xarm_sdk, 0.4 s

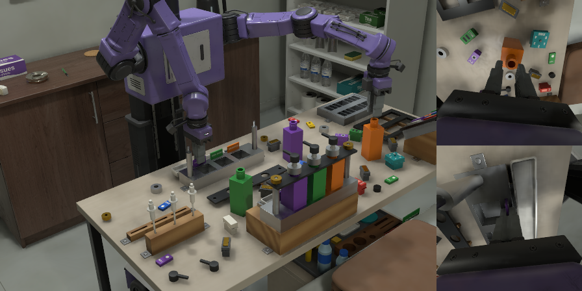R 347 -144 60, 0 0 -100, -100 6 0, 3. L 661 340 171, 0 0 -100, 90 -43 0, 26. Base. Camera 1576 -1066 926, -68 56 -47, 65 76 -5
right.set_servo_cartesian([347.0, -144.0, 60.5, -180.0, -0.1, -93.2])
right.set_gripper_position(26)
left.set_servo_cartesian([661.4, 339.6, 171.0, 179.9, 0.0, 64.7])
left.set_gripper_position(234)
base.move(0.0, 0.0, 0.0)

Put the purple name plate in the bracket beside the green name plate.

right.set_servo_cartesian([347.1, -143.9, 59.5, -180.0, 0.0, -93.2])
right.set_gripper_position(0)
left.set_servo_cartesian([661.7, 339.5, 170.5, 179.9, 0.1, 64.7])
left.set_gripper_position(569)
